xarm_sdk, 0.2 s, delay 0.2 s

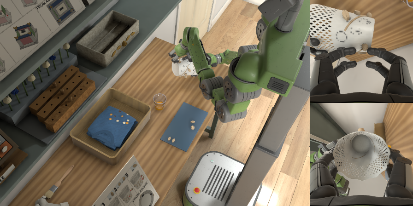R 437 -246 161, 57 81 14, -1 18 -98, 112, tips 18 -65 147, 18 64 147, -18 64 147, -18 -62 147. L 509 -182 232, 28 -20 -94, 57 82 0, 23, tips 18 19 131, 18 -19 131, -18 -19 131, -18 19 131. Base. Camera -22 1138 1606, 28 -55 -78, -87 -49 3
right.set_servo_cartesian([437.1, -246.3, 161.4, -81.9, 6.3, -34.3])
right.set_gripper_position(755)
right.move_thumb(18.4, -64.5, 147.0)
right.move_index(18.4, 63.5, 147.0)
right.move_middle(-18.4, 63.6, 147.0)
right.move_ring(-18.4, -62.3, 147.0)
left.set_servo_cartesian([509.2, -182.4, 232.2, -179.9, 20.3, 145.0])
left.set_gripper_position(153)
left.move_thumb(18.4, 19.4, 130.9)
left.move_index(18.4, -19.3, 130.6)
left.move_middle(-18.4, -18.7, 130.7)
left.move_ring(-18.4, 19.0, 130.8)
base.move(0.0, 0.0, 0.0)

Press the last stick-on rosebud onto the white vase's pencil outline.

right.set_servo_cartesian([437.4, -246.1, 161.7, -81.8, 6.2, -34.3])
right.set_gripper_position(654)
right.move_thumb(18.4, -38.5, 150.0)
right.move_index(20.4, 21.6, 148.0)
right.move_middle(-16.4, 19.6, 147.9)
right.move_ring(-16.4, -26.3, 148.1)
left.set_servo_cartesian([511.2, -179.0, 235.3, -179.9, 20.3, 145.1])
left.set_gripper_position(150)
left.move_thumb(18.4, 19.2, 130.5)
left.move_index(18.4, -19.6, 130.8)
left.move_middle(-18.4, -18.5, 130.8)
left.move_ring(-18.4, 19.3, 130.9)
base.move(-0.1, 0.0, 0.0)
